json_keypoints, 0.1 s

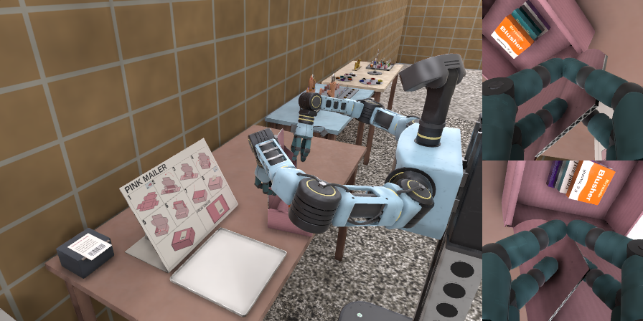R 467 -104 190, 1 39 -92, -49 80 34, 0, tips 19 -4 128, 19 11 128, -19 16 131, -19 -12 132. L 466 143 189, 1 -40 -92, 51 79 -34, 0, tips 19 5 130, 19 -5 131, -19 -3 129, -19 13 132. Base. Camera 90 1034 789, 43 -78 -46, -88 -48 -2
{"right": {"points": [465.0, -151.3, 300.2, 471.7, -112.2, 186.5, 461.8, -96.2, 193.2], "thumb": [18.7, -4.3, 128.2], "index": [18.6, 10.9, 127.9], "middle": [-18.6, 16.0, 131.0], "ring": [-18.6, -12.0, 131.8]}, "left": {"points": [465.6, 190.6, 298.9, 471.4, 150.8, 185.4, 461.1, 135.0, 192.1], "thumb": [19.1, 5.0, 130.0], "index": [18.6, -4.6, 130.8], "middle": [-18.6, -2.8, 128.6], "ring": [-18.6, 13.0, 132.1]}, "base": [0.0, 0.0, 0.000]}

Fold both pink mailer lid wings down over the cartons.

{"right": {"points": [465.6, -146.3, 298.0, 470.7, -104.6, 185.1, 460.6, -88.8, 192.3], "thumb": [18.7, 11.3, 119.3], "index": [18.6, -12.8, 114.4], "middle": [-18.6, -13.0, 114.3], "ring": [-18.6, 25.0, 108.8]}, "left": {"points": [466.9, 184.7, 297.8, 471.4, 144.1, 184.6, 461.2, 128.3, 191.6], "thumb": [18.2, -15.0, 117.8], "index": [18.6, 26.4, 109.2], "middle": [-18.6, 22.4, 111.2], "ring": [-18.6, -23.9, 109.2]}}
